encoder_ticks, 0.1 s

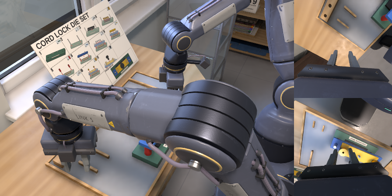R joints -2 28 33 106 -35 67 -156, 394 -72 132, 0 0 -100, -47 88 0, 35. L joints 5 22 4 87 -23 71 -55, 483 292 162, 0 0 -100, -87 -49 0, 35. Torso joints 425. Base. Camera 147 561 740, 35 -65 -67, -88 -47 0
2026,2362,2426,3258,1655,2805,273,35,2109,2299,2089,3043,1790,2856,1417,35,425,0,0,2048

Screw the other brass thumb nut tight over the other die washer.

2037,2366,2441,3258,1648,2809,201,28,2109,2299,2089,3043,1790,2856,1417,35,425,0,0,2048
